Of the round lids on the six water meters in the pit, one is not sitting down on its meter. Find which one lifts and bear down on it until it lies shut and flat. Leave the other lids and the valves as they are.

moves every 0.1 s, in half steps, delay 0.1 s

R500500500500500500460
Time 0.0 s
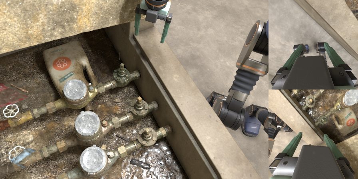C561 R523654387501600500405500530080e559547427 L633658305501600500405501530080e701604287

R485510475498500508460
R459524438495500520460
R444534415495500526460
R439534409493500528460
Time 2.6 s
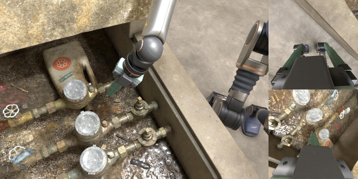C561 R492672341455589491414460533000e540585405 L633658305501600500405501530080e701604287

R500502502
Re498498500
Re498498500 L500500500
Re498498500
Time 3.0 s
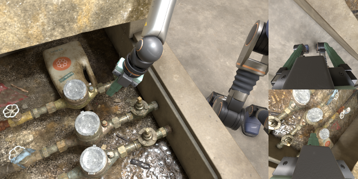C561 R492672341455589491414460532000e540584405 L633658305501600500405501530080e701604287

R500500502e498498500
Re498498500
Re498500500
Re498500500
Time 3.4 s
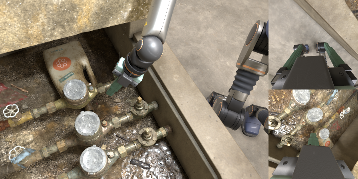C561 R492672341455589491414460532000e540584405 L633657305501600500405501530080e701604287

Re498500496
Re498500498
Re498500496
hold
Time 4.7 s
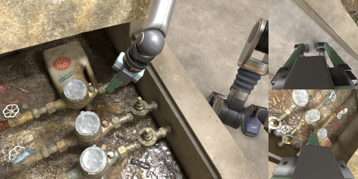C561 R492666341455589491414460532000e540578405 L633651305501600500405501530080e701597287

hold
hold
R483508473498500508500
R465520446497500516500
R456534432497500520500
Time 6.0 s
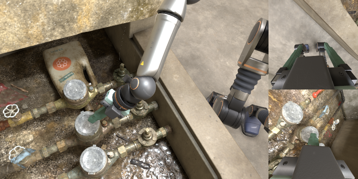C561 R478680320437577489425444534000e542598383 L633651305501600500405501530080e701598287

R476542507
R473552511
R473548515
R477548519
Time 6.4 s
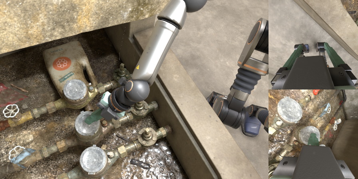C561 R474688322437577489425444534000e544603379 L633651305501600500405501530080e701598287

R481546523
R489542519
R493538512
R496532504
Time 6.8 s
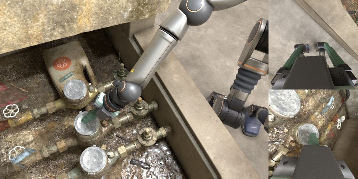C561 R470698326437577488425444534000e549610374 L633651305501600500405501530080e701598287

R498522502
R498520502
R498516502500500500500
hold
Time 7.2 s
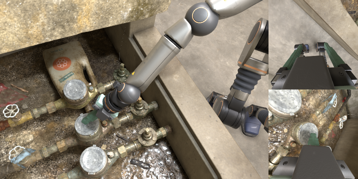C561 R470701326437577488425444534000e552613369 L633651305500600500405500530080e701597287

hold
R500490502
R500462502500500500540
R506432504500500502540e457440558
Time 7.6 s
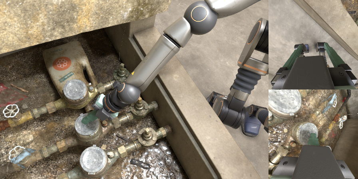C561 R470700327437577488425444534000e550612372 L633651305501600500405501530080e701598287

R512412501500500502540
R514416503500500500540
R512424503500500498540
R508438502500500500540
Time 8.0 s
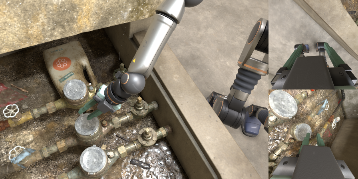C561 R472684327437576488425443534029e542599384 L633651305501600500405501530080e701597287

R506456502500500500540
R504480502500500500533
hold
hold
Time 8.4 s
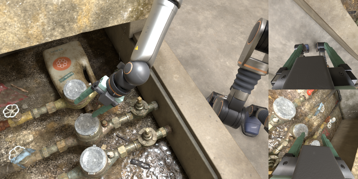C561 R473674328437577488425443535065e540593390 L633651305501600500405501530080e701597287

hold
hold
hold
hold
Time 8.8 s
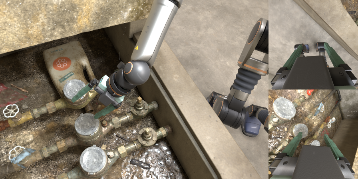C561 R473674328437576488425443535080e540593390 L633651305501600500405501530080e701597287

hold
hold
hold
hold
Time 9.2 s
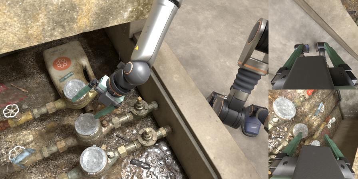C561 R473674328437576488425443535080e540593390 L633651305501600500405501530080e701597287

hold
hold
hold
hold
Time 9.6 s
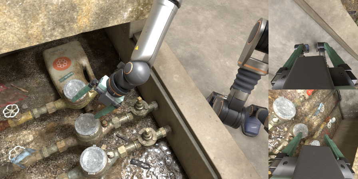C561 R473674328437576488425443535080e540593390 L633651305501600500405501530080e701597287

done
